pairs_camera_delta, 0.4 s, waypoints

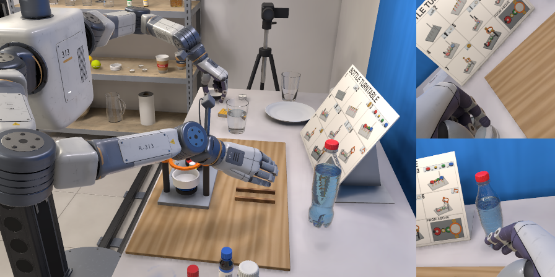R 103 62 1002, 25 28 93, 94 16 -30, 95, tips 15 -8 124, 21 102 126, 4 102 125, -12 102 121, -27 100 105. L 25 -137 1420, 0 89 46, -96 -13 25, 14, tips 15 -26 124, 15 -68 126, 6 -43 74, -9 -40 66, -21 -39 59. Camera 689, 0 -89 -46

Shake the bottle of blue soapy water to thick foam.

R: position x=+98 y=+27 z=-32 rotation rx=+19.2 ry=+20.1 rz=-1.6 grip=-1 thumb thumb_x=+0 thumb_y=+0 thumb_z=+1 index index_x=+0 index_y=+0 index_z=+0 middle middle_x=+0 middle_y=+0 middle_z=+0 little little_x=+0 little_y=+0 little_z=+0 | L: position x=+0 y=+0 z=+0 grip=+1 thumb thumb_x=+0 thumb_y=-1 thumb_z=+0 index index_x=+0 index_y=+0 index_z=+0 middle middle_x=+0 middle_y=+0 middle_z=-1 ring ring_x=+0 ring_y=+0 ring_z=+0 little little_x=+0 little_y=+0 little_z=+0
